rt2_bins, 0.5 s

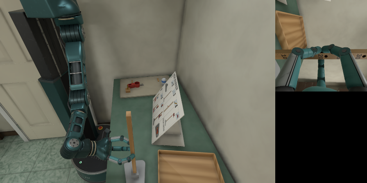R 485 -356 937, 97 23 -2, 14 -50 86, 15, tips 0 -8 148, 9 5 148, -26 15 153. Base. Camera 624 -687 1517, -23 76 -61, 96 26 -4

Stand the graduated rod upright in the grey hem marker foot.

0 128 128 114 128 128 128 255 128 128 128 128 128 128 128 128 128 128 128 128
